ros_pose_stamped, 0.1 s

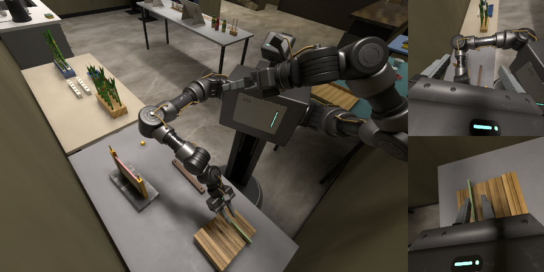R 535 50 147, 26 64 -72, 93 -38 0, 24. L 362 -68 629, -10 -82 -57, -88 34 -33, 110. Base. Camera 857 29 944, -63 -25 -74, -42 91 6
right_pose: {position: {x: 0.5350, y: 0.0503, z: 0.1466}, orientation: {x: -0.770, y: -0.518, z: -0.309, w: 0.211}}
right_gripper: {position: 0.0240}
left_pose: {position: {x: 0.3625, y: -0.0685, z: 0.6287}, orientation: {x: 0.436, y: -0.770, z: 0.373, w: 0.278}}
left_gripper: {position: 0.1100}
base: {forward: 0.0000, left: 0.0000, turn_left: 0.000}

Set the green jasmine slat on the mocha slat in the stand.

right_pose: {position: {x: 0.5341, y: 0.0930, z: 0.1173}, orientation: {x: -0.770, y: -0.514, z: -0.315, w: 0.209}}
left_pose: {position: {x: 0.3625, y: -0.0691, z: 0.6299}, orientation: {x: 0.436, y: -0.770, z: 0.373, w: 0.278}}
